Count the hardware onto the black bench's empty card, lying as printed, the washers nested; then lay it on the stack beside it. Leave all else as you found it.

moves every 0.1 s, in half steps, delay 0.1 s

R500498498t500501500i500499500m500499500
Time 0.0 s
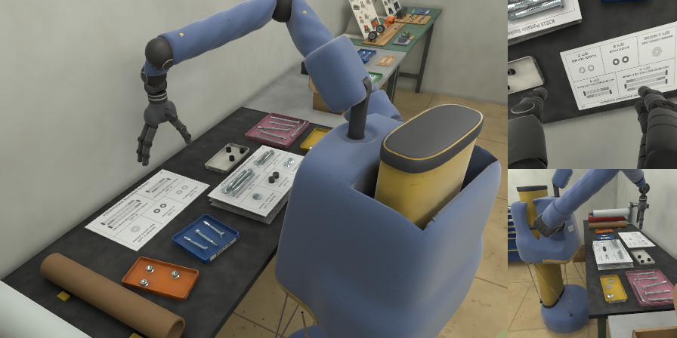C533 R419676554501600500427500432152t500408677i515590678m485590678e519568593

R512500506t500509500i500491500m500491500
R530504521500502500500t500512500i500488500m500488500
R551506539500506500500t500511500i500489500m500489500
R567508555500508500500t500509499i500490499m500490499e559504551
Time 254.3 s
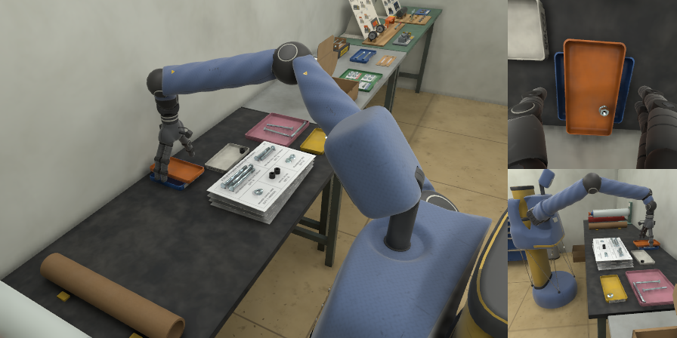C533 R421708575500600500450500413152t500408677i515591678m485591678e523598535

R500528496
R500520498
hold
R502500498500502500500
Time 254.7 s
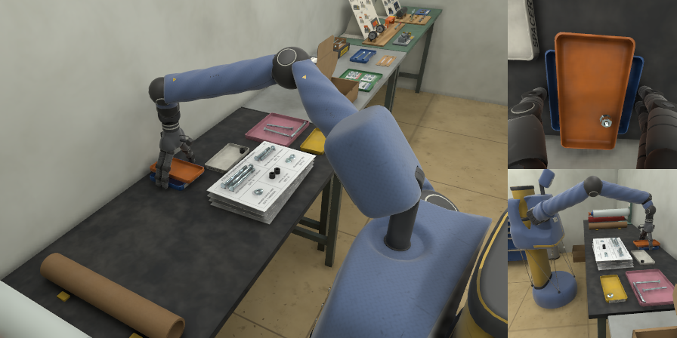C533 R421714574500600500451500413152t500408677i515591678m485591678e522601536

hold
hold
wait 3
R498498498
hold
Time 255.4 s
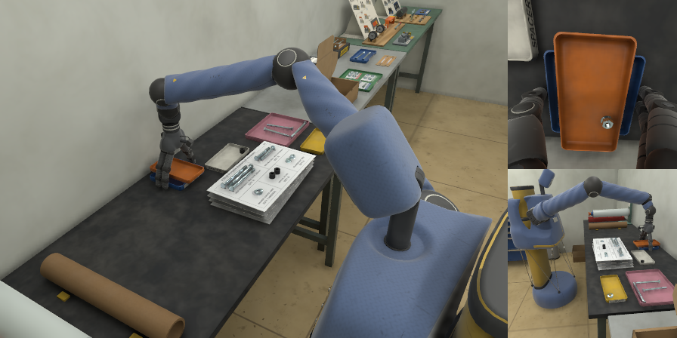C533 R421714575500600500450500414152t500408677i515591678m485591678e522602536

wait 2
Rt500504500i500496500m500495500
Rt500505500i500495500
Rt500505500i500495500
Rt500504500i500496500m500497499
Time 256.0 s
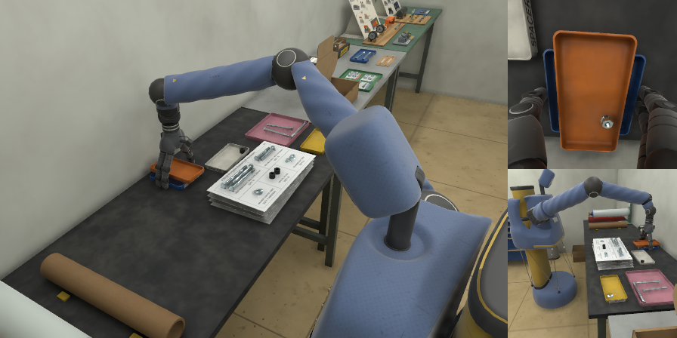C533 R420714575500600500450500414151t500413677i515586678m485586679e522602536

Rt500504500i500495500m500496500
Rt500499500i500501500
Rt500505502i500496501m500496501
Rt500513504i500490503m500491503
Rt500521505i500484504m500486504
hold
Rt500520504i500484503m500485503
hold
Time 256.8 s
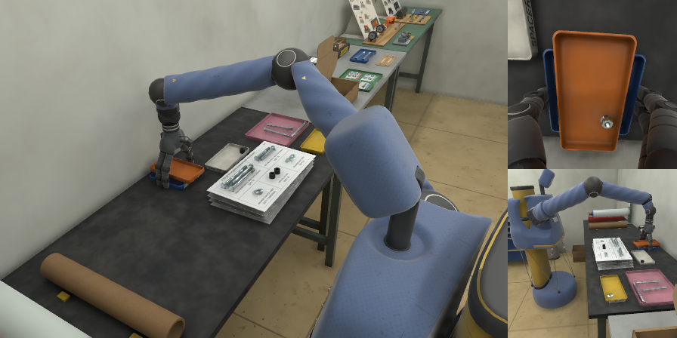C533 R420714575500600500450500414145t500416677i515583678m485583679e522602536

hold
R502484494
R502470490
R498462478
R495462462
R491474442
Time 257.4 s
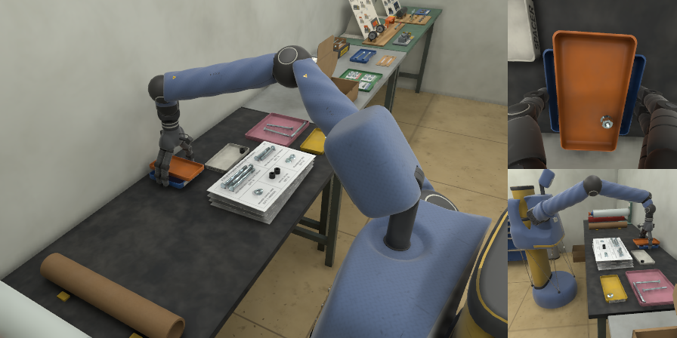C533 R421710573500600500450500414145t500416677i515583678m485583678e523599536

R487486426e494490492
R488494418e492492492
R486494414e490496492
R486494412e488500492
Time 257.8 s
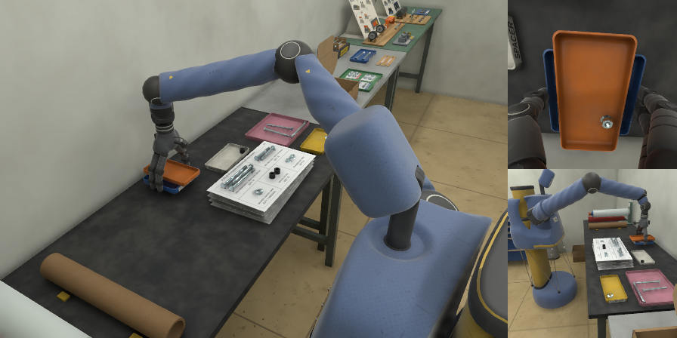C533 R418707557500600501450501414145t500416677i515583678m485583678e524595534

R486496412500502500500e486500492
R486496412498504500500e484502492
R490496412498506500500e486502492
R500496412e492500494
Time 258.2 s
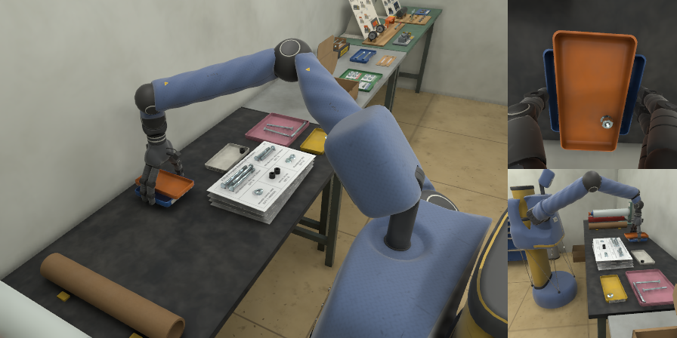C533 R415707538500600500448500415145t500416677i515583678m485583678e522594532

R508494412500504500500e498498498
R520494414498506500500e506500504
R530496417498506500500e512500508
R543496423498506500500e522498512
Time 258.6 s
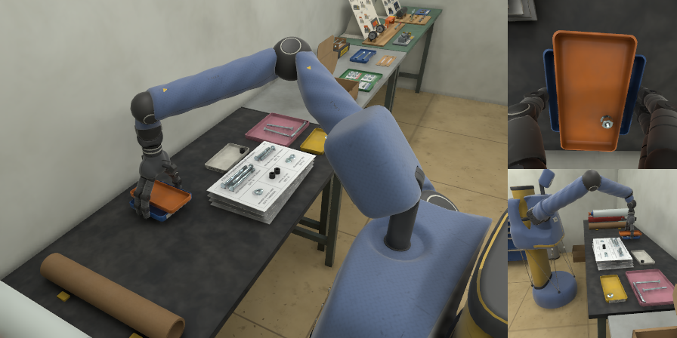C533 R417707521500600501444500417145t500416677i515583678m485583678e523592532

R551496429e528498515
R561496437500504500500e534500519
R567496443498506498500e536500519
R569496447498506498500e540500521
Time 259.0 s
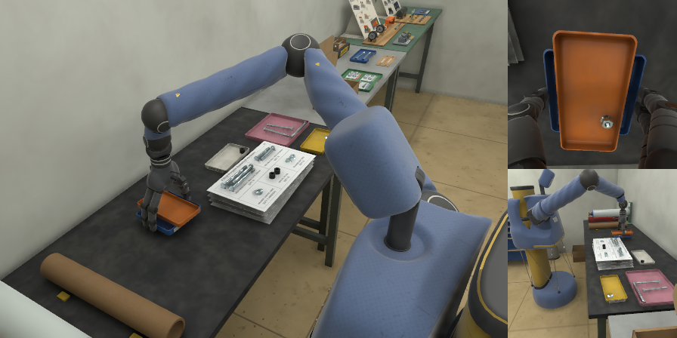C533 R428707506499600501441500419145t500416677i515583678m485583678e531591536

R569496447498506498500e538500519
R569496449e536500517
R565496451500504498500e532500515
R557496457500504500500e528502513
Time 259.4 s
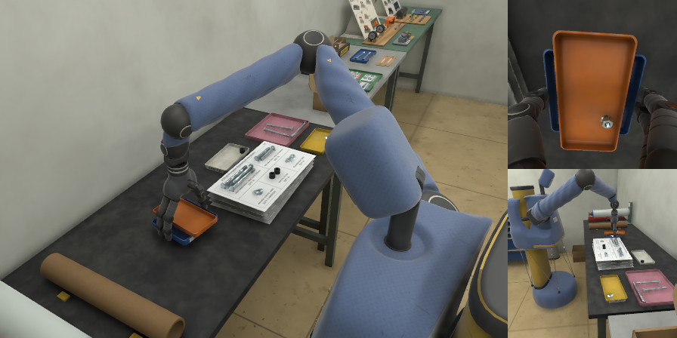C533 R443707496499600501438500421145t500416677i515583678m485583678e539590539

R551498461498504498500e524502510
R545504467498504498500e518506510
R535510473e512510510
R524518480e504514510
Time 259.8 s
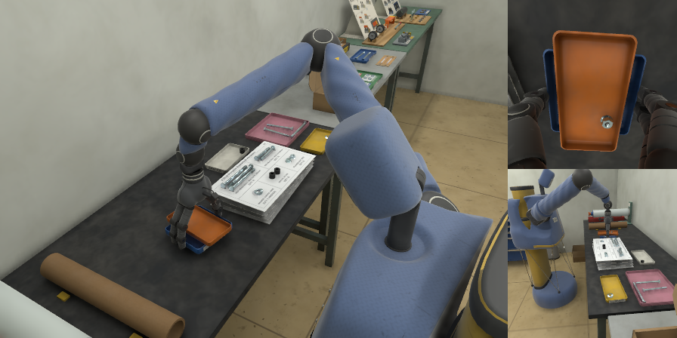C533 R453708488499600500436500423145t500416677i515583678m485583678e543590541

R514522488e498516508
R508518492e498514506
R504512494
R502504496
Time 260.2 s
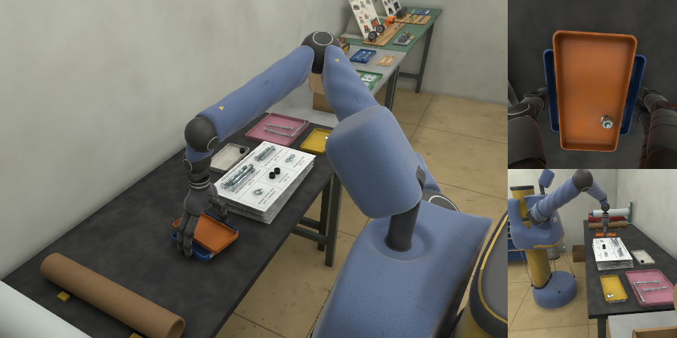C533 R456713486500600500436500423145t500416677i515583678m485583678e542593542

hold
hold
R500498498
R500500498
hold
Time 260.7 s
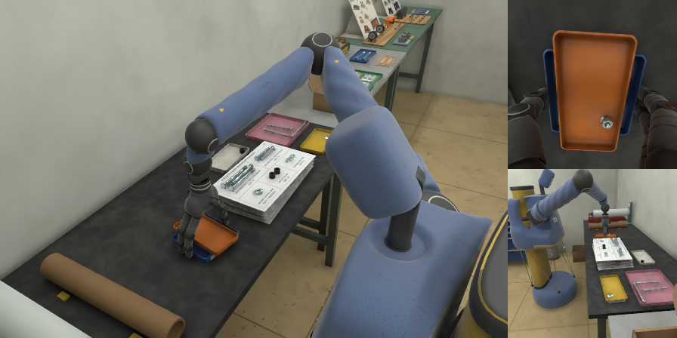C533 R456714486500600500436500423145t500416677i515583678m485583678e542593542

hold
R500500498t500509502i500492502m500492502
Rt500501500i500500501m500500501
Rt500499500i500502500m500502500
Rt500498500i500503500m500503500
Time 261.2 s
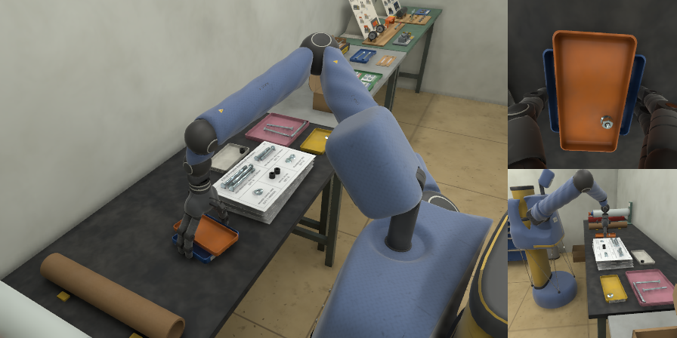C533 R456714486500600500436500423147t500414677i515584678m485585678e542593542

Rt500497501i500503500m500503500
Ri500505500m500504500
Rt500496500
Rm500502500
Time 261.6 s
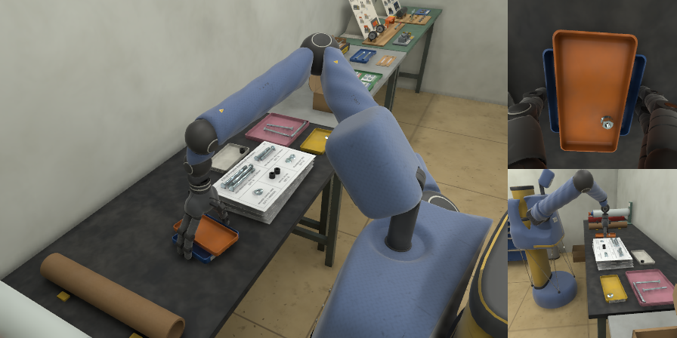C533 R456714486500600500436500423152t500411677i515588678m485588678e542593542

hold
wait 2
R500496498
R500488498
R502472498
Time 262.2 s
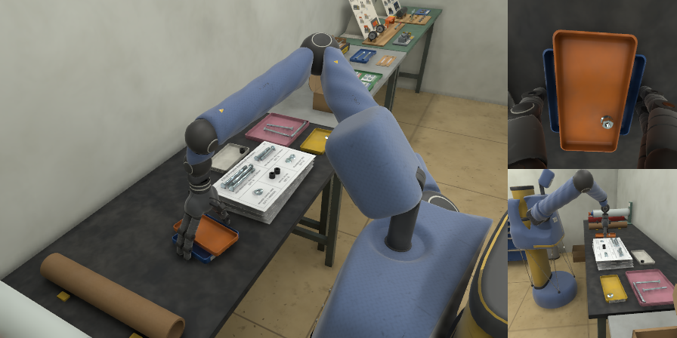C533 R456714486500600500436500423152t500408677i515591678m485590678e542593542

R502464498
R502466498
R502476498
R500486498
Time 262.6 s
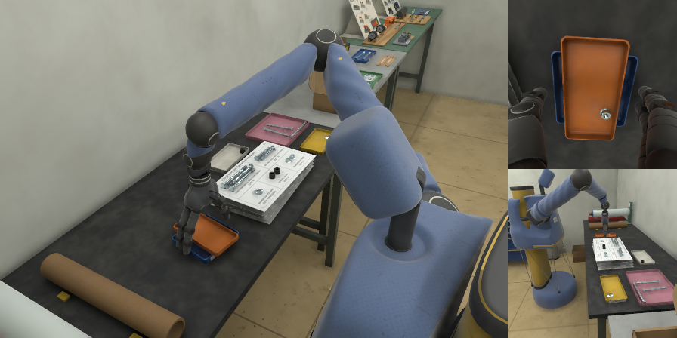C533 R457708486500600500436500423152t500408677i515591678m485590678e544590541

hold
R500498498
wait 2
Rt500504500i500495500m500496500
Rt500505500m500495500
Ri500495500m500495500
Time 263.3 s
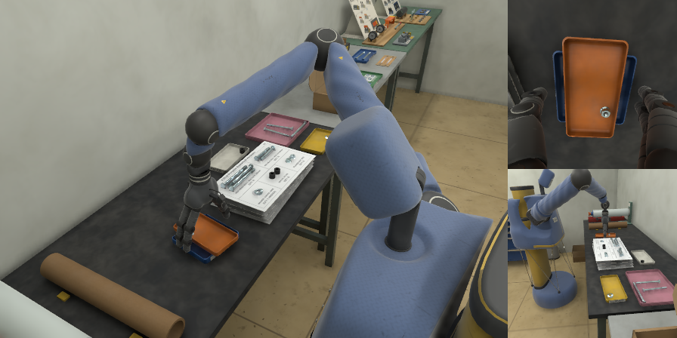C533 R457707486500600500436500423152t500411677i515588678m485588678e545590541

Rt500504500i500496500m500496500
Rt500504500i500495500m500496500
Ri500495500m500496500
Rt500503500i500496500m500496500
Rt500503500i500496500m500496500
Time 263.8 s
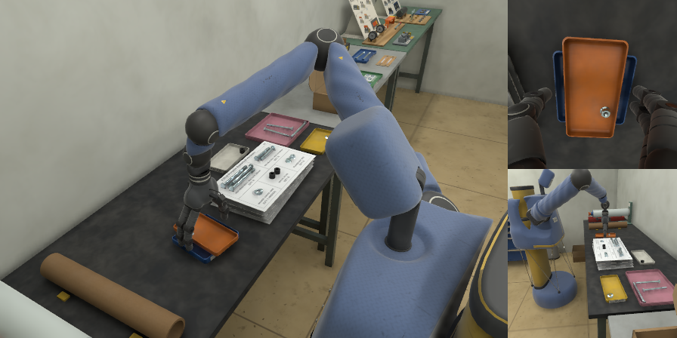C533 R457707486500600500436500423140t500417677i515579678m485580678e545590541

Ri500496500m500496500
Rt500503500i500496500m500496500
Rt500503500i500496500m500496500
Rt500503500i500496500m500496500
Rt500503500i500496500m500496500
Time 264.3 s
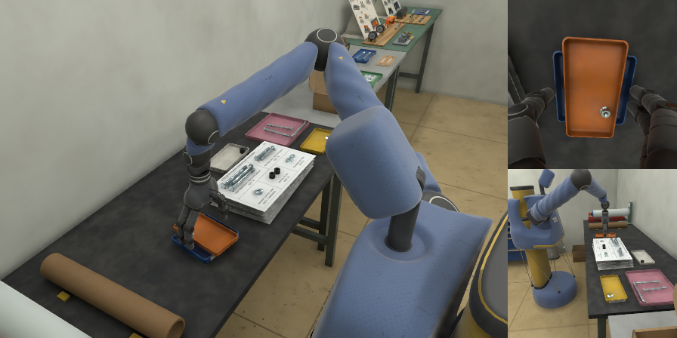C533 R457707486500600500436500423130t500422677i515574678m485574679e545590541

Rt500503500i500496500m500496500
Rt500503500i500496500m500496500
Rt500503500i500496500m500496500
Rt500504500i500496500m500496500
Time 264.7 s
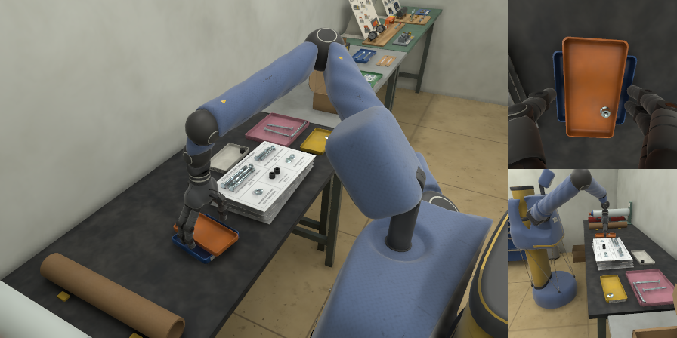C533 R457707486500600500436500423123t500425677i515570678m485571678e545590541

Ri500496500m500496500
Rt500504500i500496500m500496500
Ri500496500m500496500
Rt500504500i500495500m500496500
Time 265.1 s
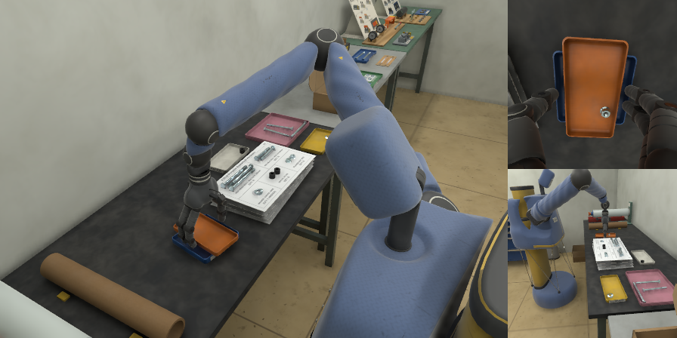C533 R457707486500600500436500423113t500430677i515565678m485566678e545590541

Rt500504500i500495500m500496500
Rt500504500i500495500m500496500
Rt500504500i500495500m500496500
Rt500504500i500495500m500496500
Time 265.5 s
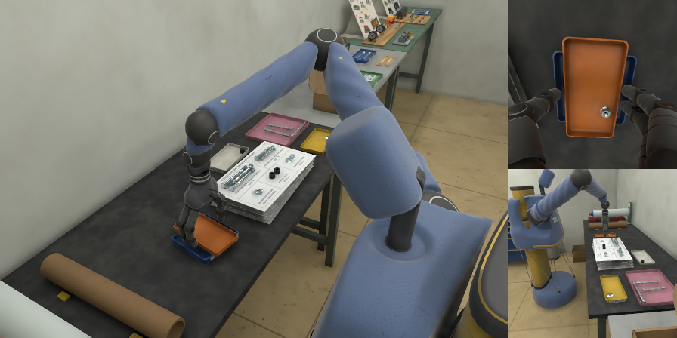C533 R457707486500600500436500423104t500434677i515560678m485561678e545590541

Rt500504500i500495500m500496500
Rt500504500i500495500m500495500
Rt500499500i500501500
Ri500501500m500500499
Rt500505500i500497500m500498500
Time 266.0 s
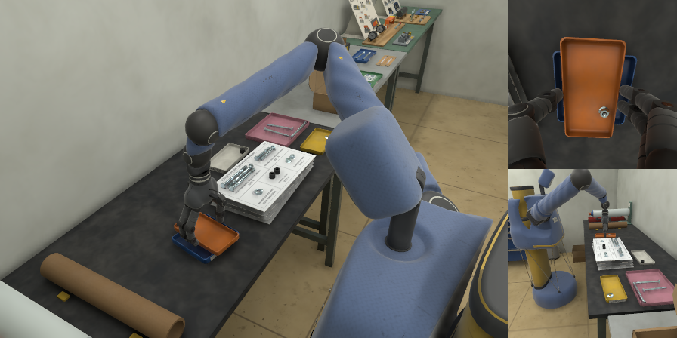C533 R457707486500600500436500423097t500437677i515557678m485557678e545590541

Rt500511500i500492500m500494500
Rt500515500i500489500m500490500
hold
Rt500514500i500488500m500489500
hold
R500498498i500489499
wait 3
R500500498
hold
R500502498
R500504498
R500504498
R500506498
hold
R500506498
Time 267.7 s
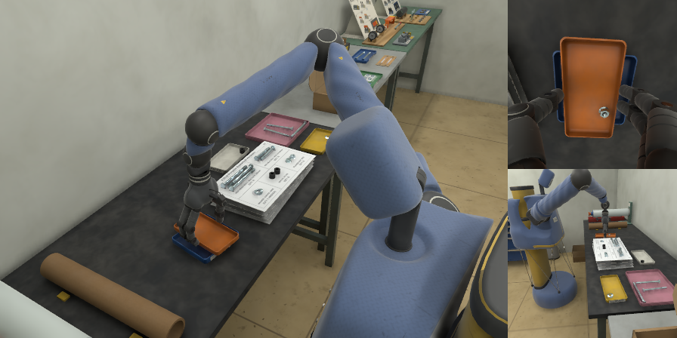C533 R457707486500600500436500423095t500438677i515555678m485556678e544590541

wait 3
R500496496e502496498
R498484492
R490472482500498500500
R483468470500496500500
